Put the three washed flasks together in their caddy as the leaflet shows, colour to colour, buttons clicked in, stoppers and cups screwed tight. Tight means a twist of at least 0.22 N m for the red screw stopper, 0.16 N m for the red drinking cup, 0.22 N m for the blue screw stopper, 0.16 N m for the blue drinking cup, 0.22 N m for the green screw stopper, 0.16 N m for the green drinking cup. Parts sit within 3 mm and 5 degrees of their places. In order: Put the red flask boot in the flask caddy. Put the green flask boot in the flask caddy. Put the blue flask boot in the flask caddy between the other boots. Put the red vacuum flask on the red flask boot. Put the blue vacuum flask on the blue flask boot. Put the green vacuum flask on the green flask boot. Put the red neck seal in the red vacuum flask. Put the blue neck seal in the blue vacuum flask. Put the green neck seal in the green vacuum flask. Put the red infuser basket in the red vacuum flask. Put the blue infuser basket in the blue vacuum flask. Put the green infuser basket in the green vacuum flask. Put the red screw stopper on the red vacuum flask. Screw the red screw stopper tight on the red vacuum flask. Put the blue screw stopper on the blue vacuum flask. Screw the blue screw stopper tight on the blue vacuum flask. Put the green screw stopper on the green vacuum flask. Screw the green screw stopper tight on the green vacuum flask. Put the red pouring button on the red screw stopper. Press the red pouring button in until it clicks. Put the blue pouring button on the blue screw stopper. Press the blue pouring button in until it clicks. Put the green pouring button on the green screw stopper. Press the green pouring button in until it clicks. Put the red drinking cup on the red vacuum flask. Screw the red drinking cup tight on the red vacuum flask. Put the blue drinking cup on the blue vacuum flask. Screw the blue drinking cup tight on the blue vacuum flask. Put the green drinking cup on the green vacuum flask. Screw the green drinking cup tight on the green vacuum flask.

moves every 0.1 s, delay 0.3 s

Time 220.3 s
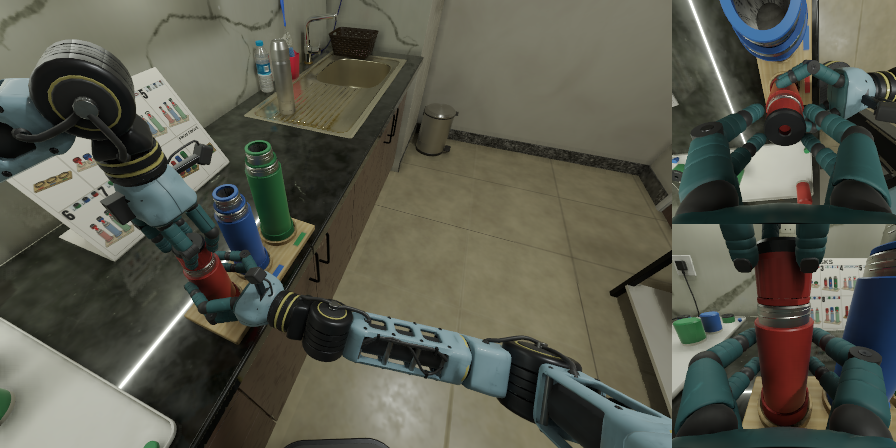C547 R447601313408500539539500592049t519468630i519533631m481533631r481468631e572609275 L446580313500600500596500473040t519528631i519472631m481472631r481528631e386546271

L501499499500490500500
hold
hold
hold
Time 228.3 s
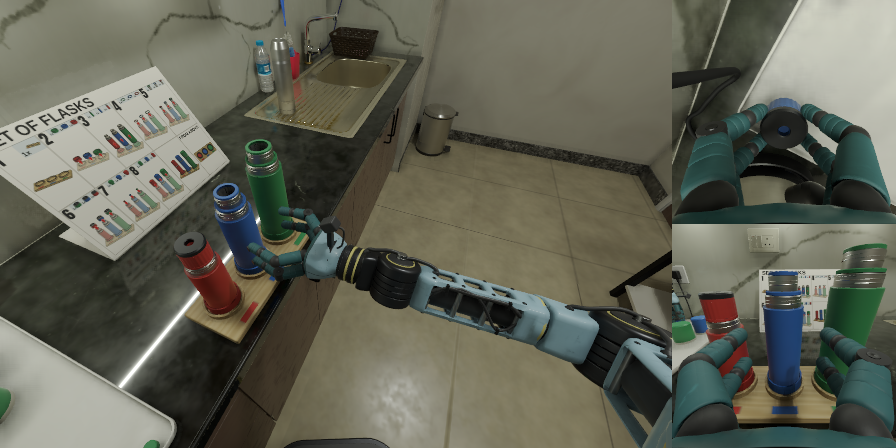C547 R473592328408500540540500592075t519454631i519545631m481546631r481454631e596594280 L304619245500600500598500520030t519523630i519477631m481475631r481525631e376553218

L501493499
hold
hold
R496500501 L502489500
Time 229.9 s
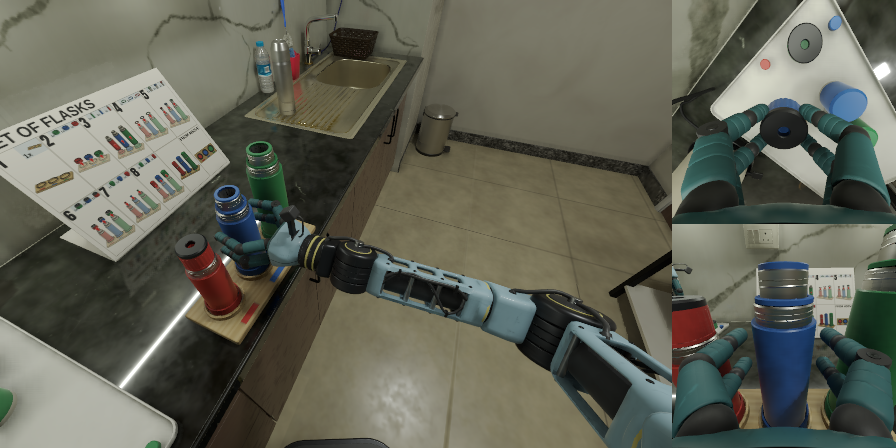C547 R457593335408500540540500592075t519454631i519545631m481546631r481454631e580596287 L330592274498600500585502552029t519523630i519477631m481475631r481524631e377551214

R501500499 L571486527501448498500e497503510
L570486531501447498500e495503519
L568486535501447498500
L568486537500448498500
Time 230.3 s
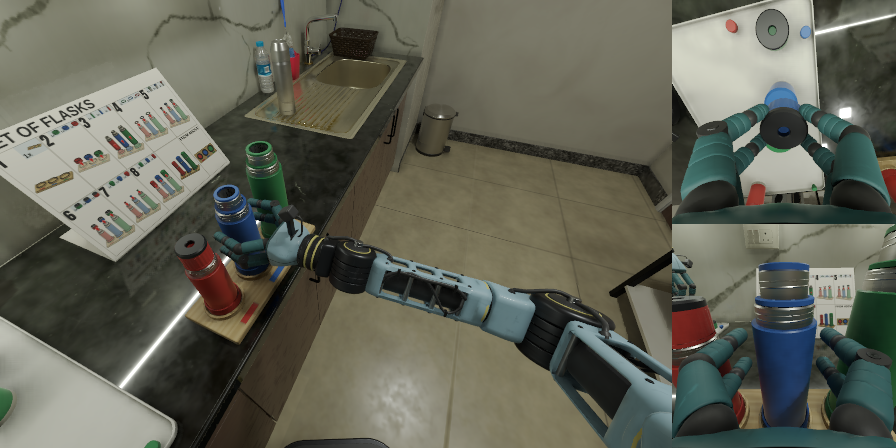C547 R457593335408500540540500592075t519454631i519545631m481546631r481454631e580595288 L358587286498600500533501594029t519523630i519477631m481475631r481524631e377550214

L568486538500449498500
L568485537500449499500
L568484536501448499500
L568481534501448499500
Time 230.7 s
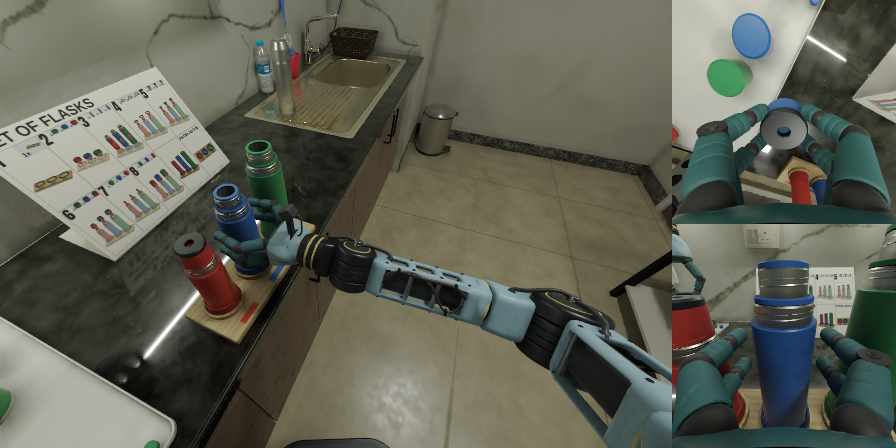C547 R457593335408500540540500592075t519454631i519545631m481546631r481454631e580595287 L381581300499600500470500595029t519523630i519477631m481475631r481524631e374550225

L568478533501448499500
L567473531500448499500e515493564
L567470529500448499500e521486563
L567470528500451499500e527480560
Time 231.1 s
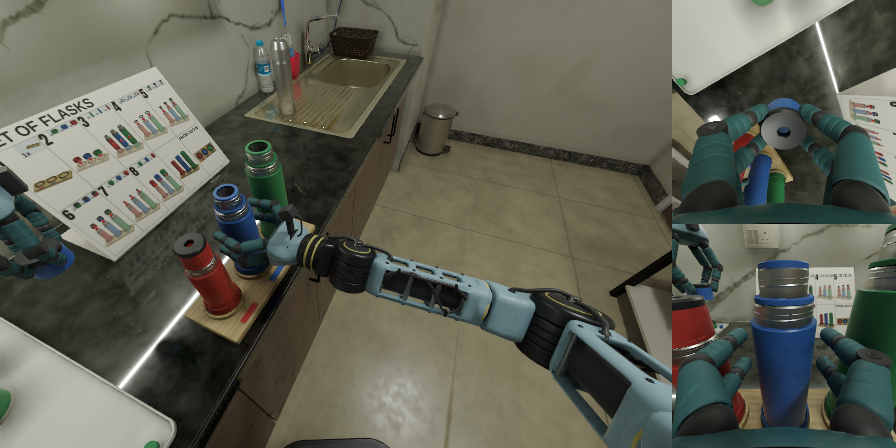C547 R457593335408500540540500592075t519454631i519545631m481546631r481454631e580595287 L405575312499600500418499558029t519523630i519477631m481475631r481524631e375550246

L568472527501454499500e531473553
L570477527501459499500e536465547
L570482527501465499500e540458539
L566490526501475499500e541458531
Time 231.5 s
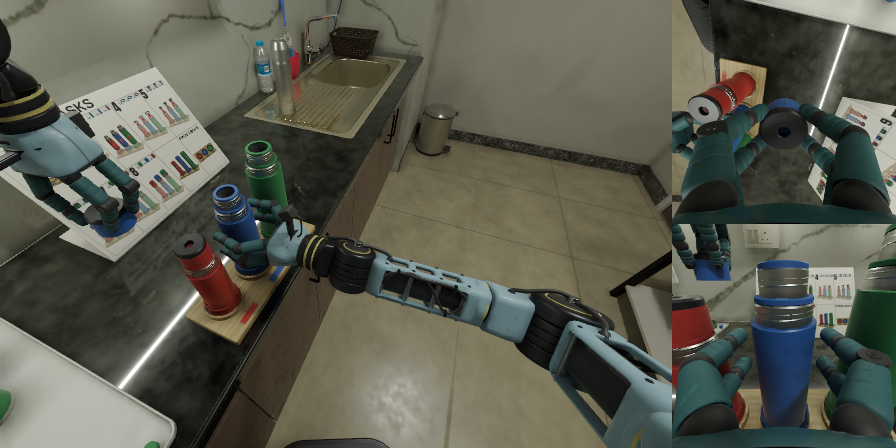C547 R457593335408500540540500592075t519454631i519545631m481546631r481454631e580596287 L425566322499600499400499508029t519523630i519477631m481475631r481524631e384544267

L558496523501483499500e540462524
L544501517501490500500e532471515
L530504511501494499500e522481509
L515504505e511490504
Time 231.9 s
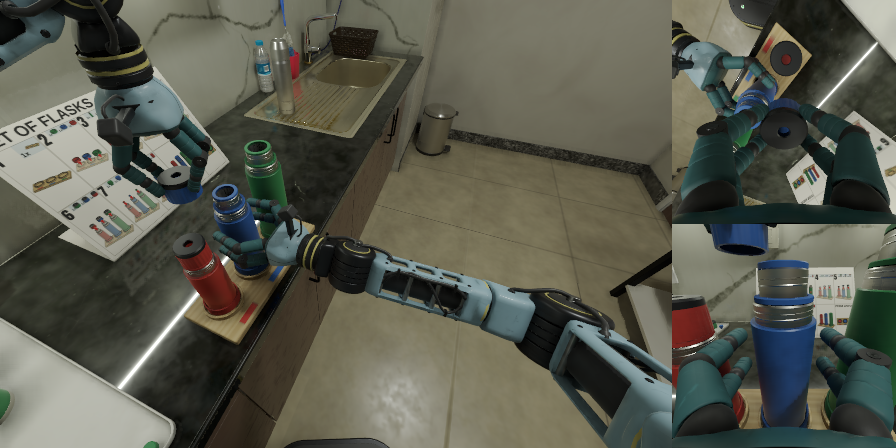C547 R457593335408500540540500592075t519454631i519545631m481546631r481454631e579595287 L448561331499600499404499473029t519523630i519477631m481475631r481524631e398529280

hold
hold
L501500499501500500500
R501499499
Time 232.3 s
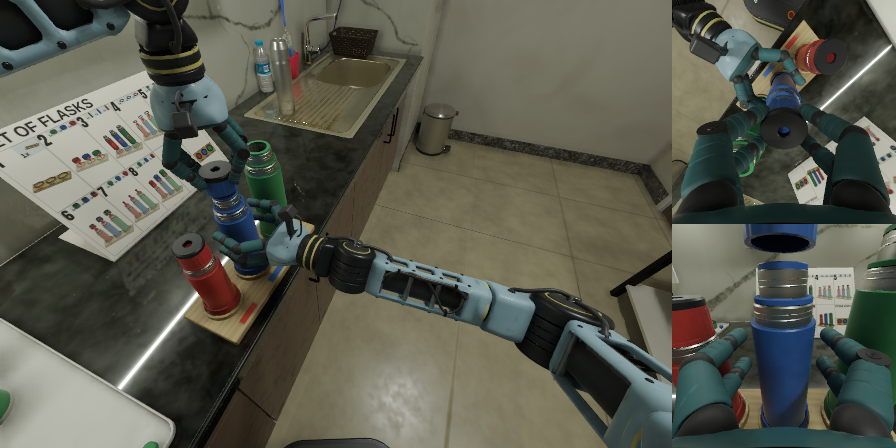C547 R457593335408500540540500592075t519454631i519545631m481546631r481454631e579596287 L456563335500600499405500467029t519523630i519477631m481475631r481524631e403524282

hold
hold
L500499499
hold
